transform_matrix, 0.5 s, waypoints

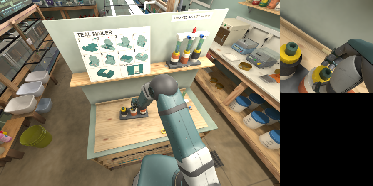R 504 368 1010, -7 17 -98, 92 40 0, 36, tips 16 21 124, 21 72 125, 4 72 125. Base. Head 14 49. Camera 15 192 1808, 63 15 -76, 23 -97 0
matrix: -0.396 0.915 -0.070 0.504 0.900 0.403 0.167 0.368 0.181 0.003 -0.984 1.010; gripper: 0.036; thumb: 0.016 0.021 0.124; index: 0.021 0.072 0.125; middle: 0.004 0.072 0.125
base: 0.000 0.000 0.000
head: 0.236 0.864

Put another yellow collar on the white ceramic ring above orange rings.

matrix: -0.097 0.994 -0.047 0.505 0.894 0.108 0.435 0.366 0.438 0.001 -0.899 1.008; gripper: 0.021; thumb: 0.017 0.040 0.120; index: 0.021 0.060 0.122; middle: 0.004 0.067 0.124
base: 0.000 0.000 0.001
